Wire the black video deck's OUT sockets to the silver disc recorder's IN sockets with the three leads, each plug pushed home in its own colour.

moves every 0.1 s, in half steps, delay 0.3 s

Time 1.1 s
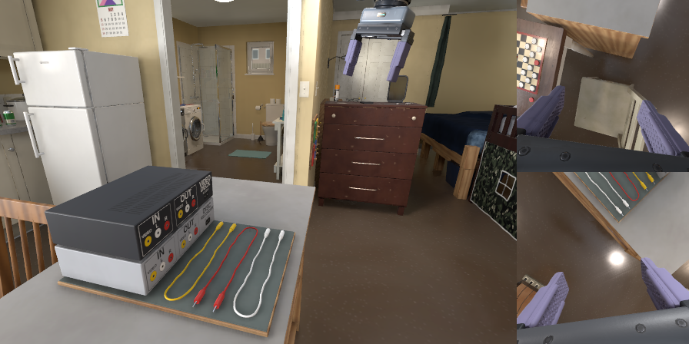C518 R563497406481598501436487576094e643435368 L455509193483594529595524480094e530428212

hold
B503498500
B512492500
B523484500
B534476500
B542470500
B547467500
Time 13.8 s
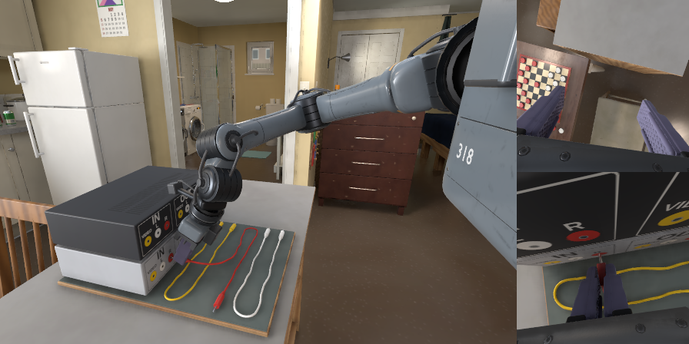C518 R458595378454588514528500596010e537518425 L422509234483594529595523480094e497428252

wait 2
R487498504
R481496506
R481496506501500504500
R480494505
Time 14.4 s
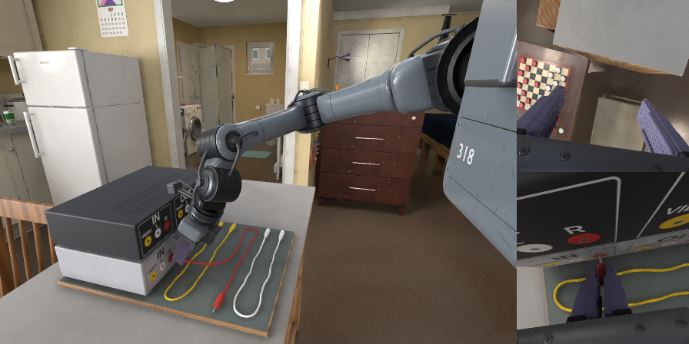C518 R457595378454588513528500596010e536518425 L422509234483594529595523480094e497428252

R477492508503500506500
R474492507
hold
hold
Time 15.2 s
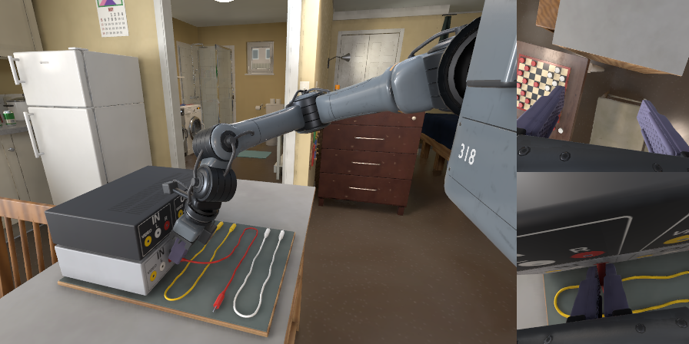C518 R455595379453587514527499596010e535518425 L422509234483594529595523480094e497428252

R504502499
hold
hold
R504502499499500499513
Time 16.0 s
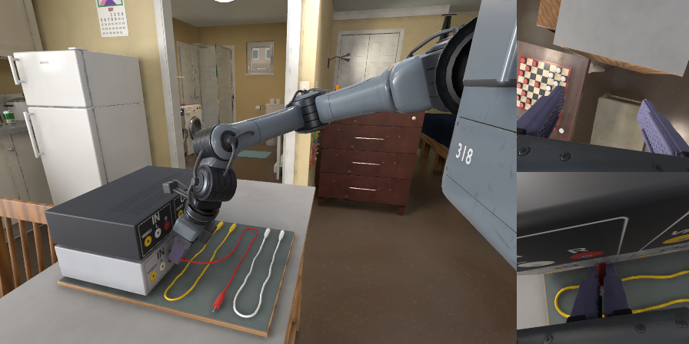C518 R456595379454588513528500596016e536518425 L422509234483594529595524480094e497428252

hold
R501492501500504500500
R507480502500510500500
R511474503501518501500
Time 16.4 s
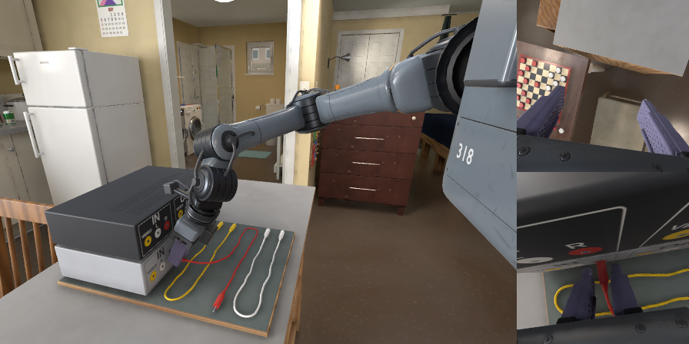C518 R456595379454588513528500596023e536518425 L422509234483594529595523480094e497428252

R514478509501528501500e476482489
R516484515500534500500e471468489
R518486522501536499500e467462484
R520490528501538499500e471458489
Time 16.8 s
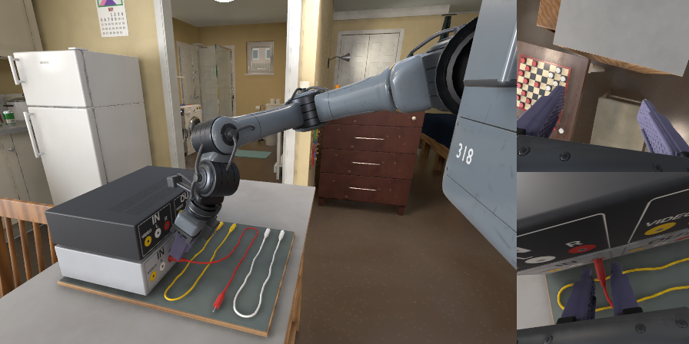C518 R459590380456587521544500590023e533516424 L422509234483594529595523480094e497428252

R520496531500538500500e474456486
R521498535500538500500e478456488
R523498536501538499500e478456488
R524500538501538499500e481458488
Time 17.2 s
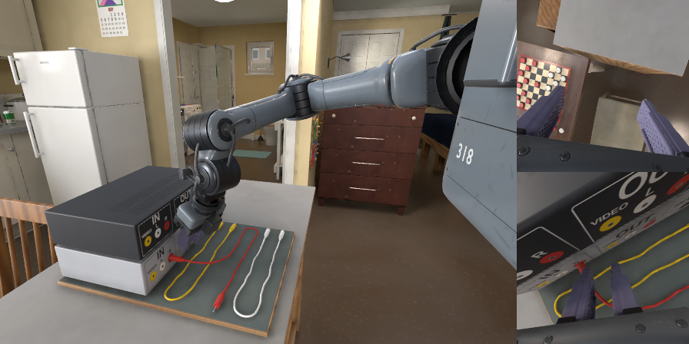C518 R463588387464587532567500574023e527507422 L422509234483594529595523480094e497428252

R524502541500538500500e486458488
R521504540500538500503e485462489
R521504540500538500500e486464488
R524504541501538499505e486462485
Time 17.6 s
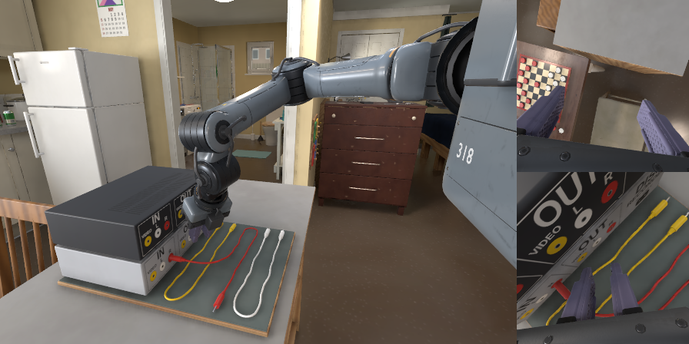C518 R468588394473587541584500555023e524498419 L422509234483594529595523480094e497428252

R522504542501538499500e486468485
R522504542500538500500e492468488
R521504540500538500500e491470487
R522506539500538500500e493480490
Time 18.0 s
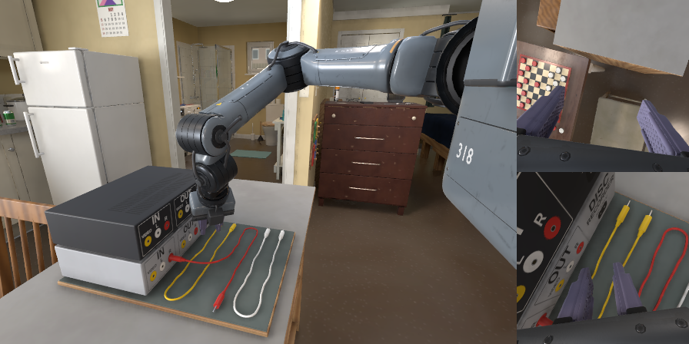C518 R473590403486587547596500528028e521490417 L422509234483594529595523480094e497428252

R521506538500538500500
R521508538501536499500e501500501
R521508538501536499500e495496494
R520508536500532500500e499498499
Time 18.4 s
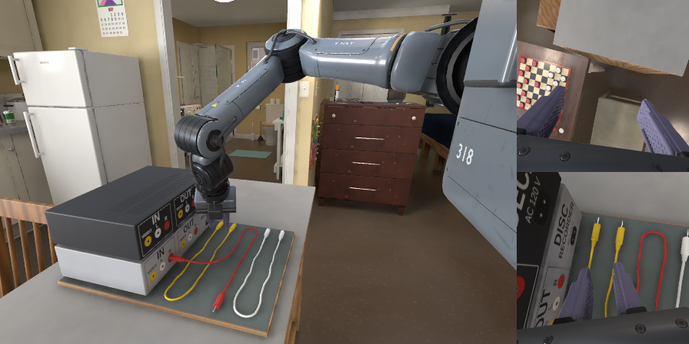C518 R477591412500587549600500499028e520486415 L422509234483594529595523480094e497428252

R518510535500526500500
R517512530500518500500
R512514522
R505512512
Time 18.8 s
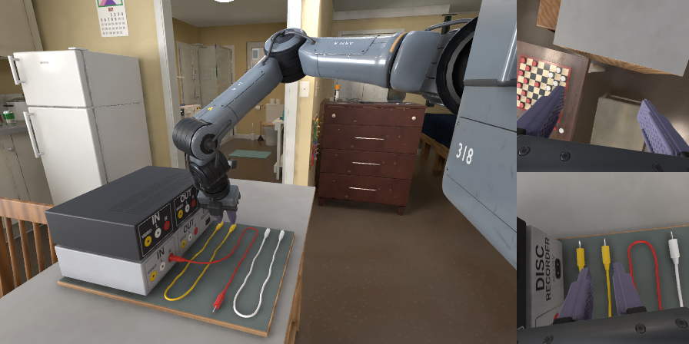C518 R482593421513587548597500474028e520486416 L422509234483594529595523480094e497428252

R501506504
hold
hold
R501516507500500500492
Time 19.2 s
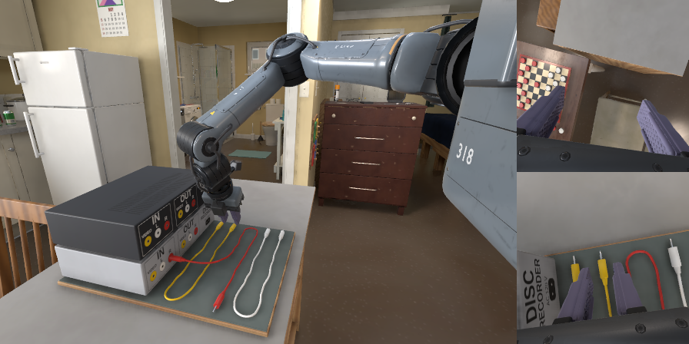C518 R483595423514587548596500472028e522488417 L422509234483594529595523480094e497428252

R502532514
R504534510
R501524504
R499512501
hold
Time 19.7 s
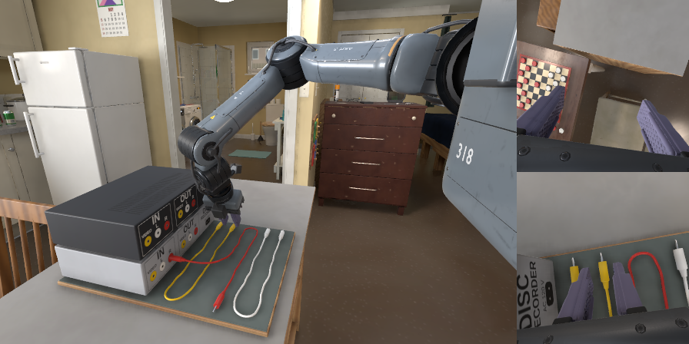C518 R484599425514587548596500472020e521491417 L422509234483594529595523480094e497428252

R500500500
R500500500500500500480
hold
hold
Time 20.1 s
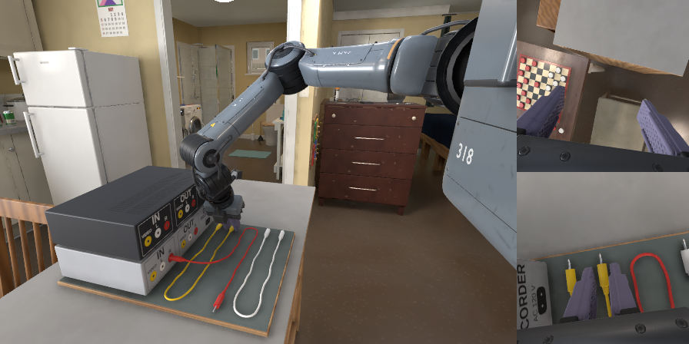C518 R484602425514587548596500472020e521492417 L422509234483594529595523480094e497428252

hold
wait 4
R499486499500494500500
R497474494500486500500
R493472487500476500500
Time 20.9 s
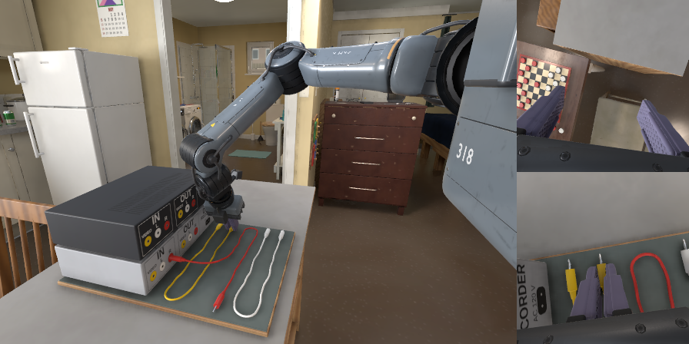C518 R484602425514587548596500472010e521492417 L422509234483594529595523480094e497428252

R489476480500468500500
R486478473500464500500e499474496
R484480465500464500500
R483482458500464500500
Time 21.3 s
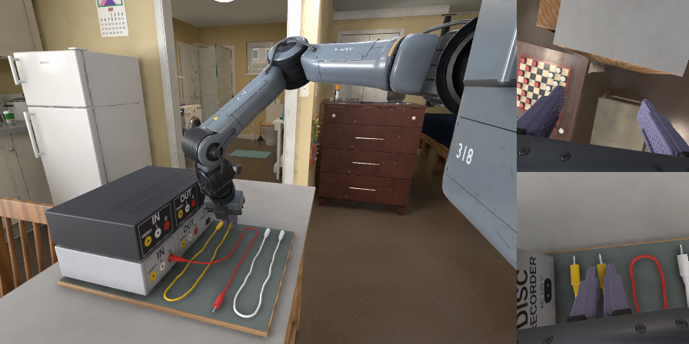C518 R482596422505587549599500489010e523487418 L422509234483594529595523480094e497428252

R483486455500462500500
R479486451500462500500
R479486448500462500500
R480488445500464500500
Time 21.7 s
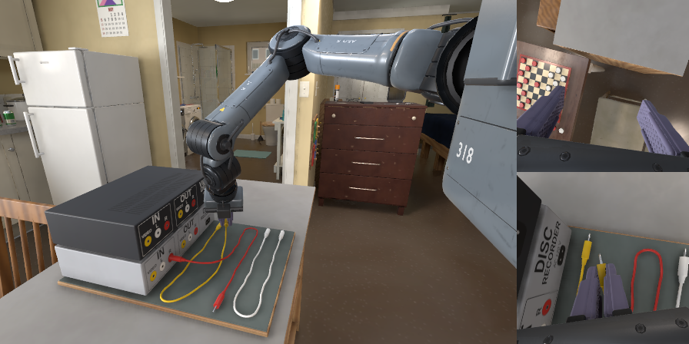C518 R479592414491587549598500518010e523483417 L422509234483594529595523480094e497427252

R481490444500464500500
R478492441500462500500e497510500
R478494441497462500500e499512501
R480496443497464500500
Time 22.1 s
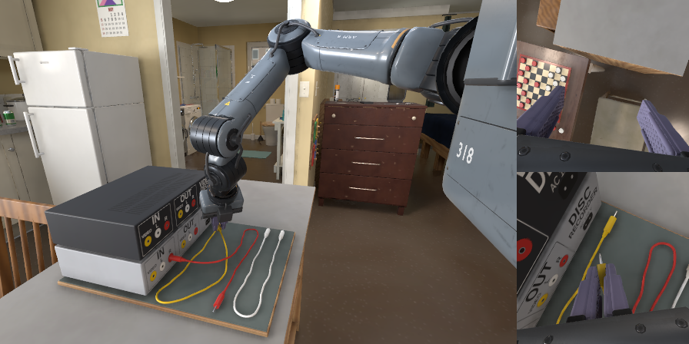C518 R475590404480587546591500541010e521480415 L422509234483594529595523480094e497427252

R480496440500462500500e495504494
R480498440500462500500e497516500
R480502440500462500500e496514498
R478502441500462500500
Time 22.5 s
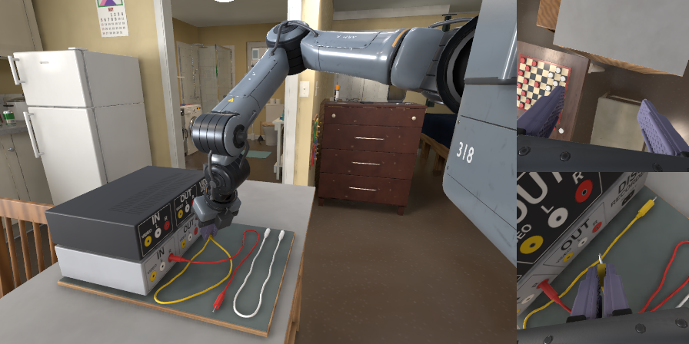C518 R469588389466587537573500568010e520482414 L422509234483594529595523480094e497428252

R481506441500464500500
R480510443499464501500
R480512445499464501500
R479516448499470499500
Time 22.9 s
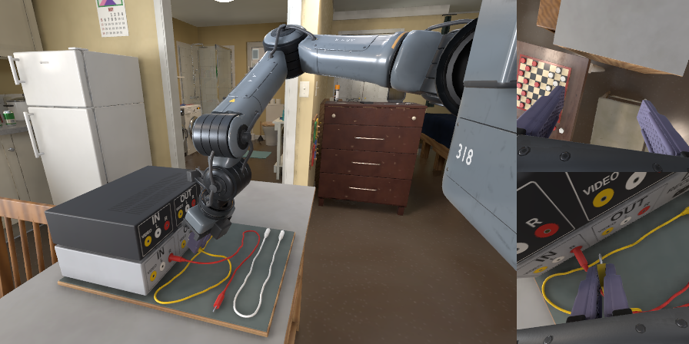C518 R465589377459587527553499585010e518484413 L422509234483594529595523480094e497428252

R479520454499478499500
R480520464499488501500
R482516481499496501500
R488510492
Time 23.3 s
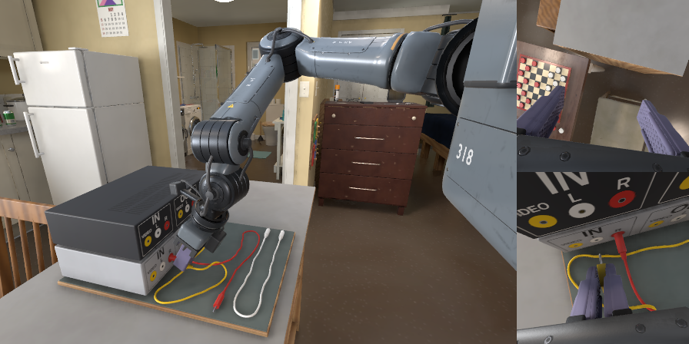C518 R460593364453587515530499595010e515487410 L422509234483594529595523480094e497428252

R489502500
R493500501
R496500501
hold
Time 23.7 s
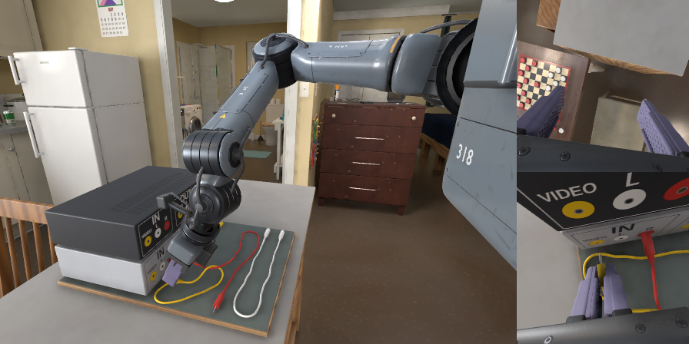C518 R457595362453587514528500596010e513489408 L422509234483594529595523480094e497428252

hold
hold
hold
hold
hold
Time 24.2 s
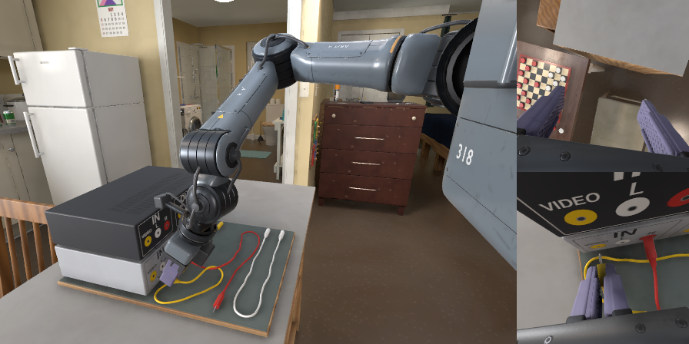C518 R456595362453587514528500596010e513489408 L422509234483594529595523480094e497428252

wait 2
R493498501
R489498502501498501500
R489500502
R493500501500500500500e495496494
R494500503
R491500502
R491500502
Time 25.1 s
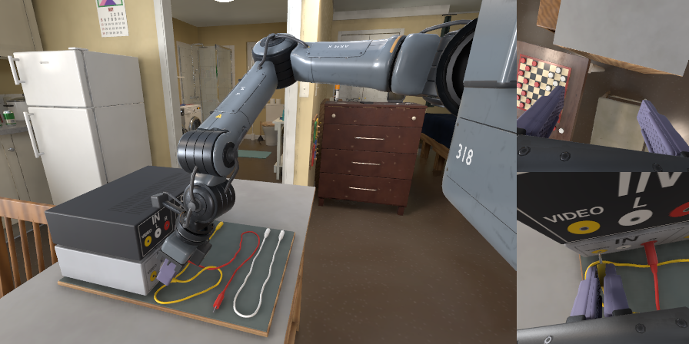C518 R454595363452587514527500596010e513489407 L422509234483594529595523480094e497428252

R491498502
R491498502500500503500
hold
hold
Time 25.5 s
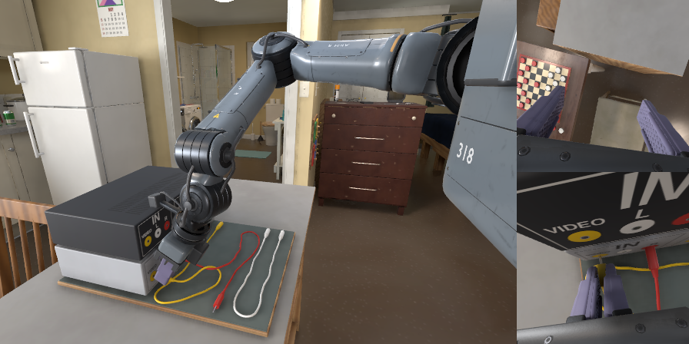C518 R453595363453587514527500596010e513488407 L422509234483594529595523480094e497428252

R487496504
R480496505
R479496506501500504500
R479494506
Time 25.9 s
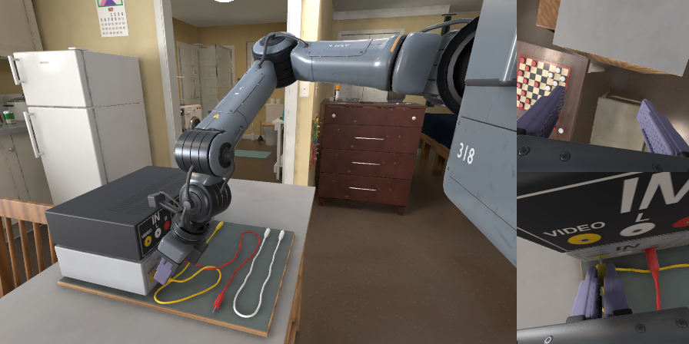C518 R453595363452587514527500596010e513488407 L422509234483594529595523480094e497427252

R476492506503502506500
R474492507501502507500
R476492506
hold
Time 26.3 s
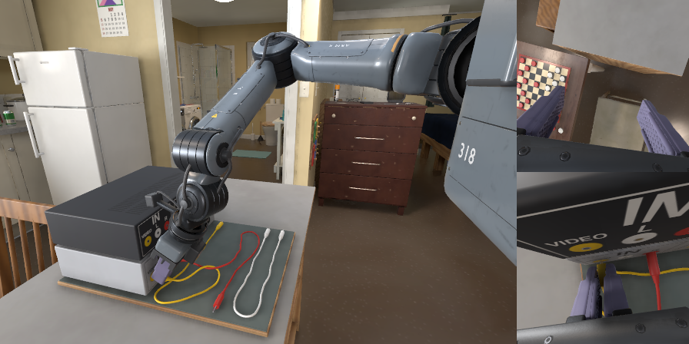C518 R452595363453587514527500596010e512488407 L423509234483594529595523480094e497428252

R484494504501500504500
R491498502500500503500
R497500500500500500500
R501500499
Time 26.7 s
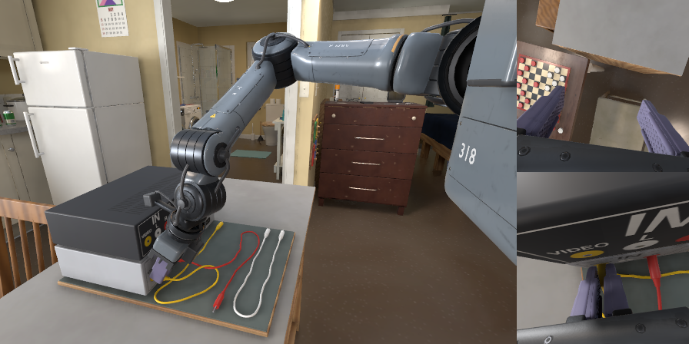C518 R451595364452587514527500596010e512489407 L423509234483594529595523480094e497428252

R503502500
hold
hold
hold
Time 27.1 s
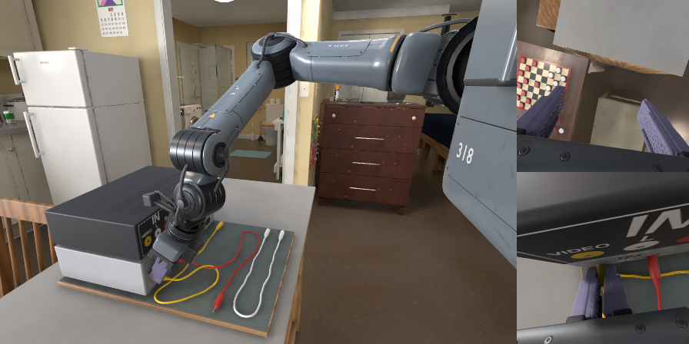C518 R451595364452587514527500596010e512489407 L422509234483594529595523480094e497427252

hold
hold
R503500500499500499513
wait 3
R501500499
